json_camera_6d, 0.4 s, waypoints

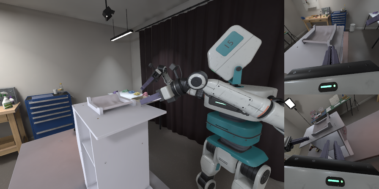R 8 -50 835, -59 62 -52, -35 39 85, 18. L 7 33 575, -75 33 58, 54 -20 82, 2. Base. Camera 703, -3 -98 -22
{"right": {"position": [0.008, -0.050, 0.835], "rotation": [-0.730, -0.684, 0.016, -0.345, 0.389, 0.854], "gripper": 0.018}, "left": {"position": [0.007, 0.033, 0.575], "rotation": [-0.385, -0.922, 0.031, 0.543, -0.200, 0.816], "gripper": 0.002}, "base": [0.000, 0.000, 0.000]}

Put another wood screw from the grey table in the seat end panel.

{"right": {"position": [0.008, -0.050, 0.835], "rotation": [-0.730, -0.684, 0.016, -0.345, 0.389, 0.854], "gripper": 0.018}, "left": {"position": [0.007, 0.043, 0.576], "rotation": [-0.385, -0.922, 0.031, 0.544, -0.200, 0.815], "gripper": 0.000}, "base": [0.000, 0.000, 0.000]}
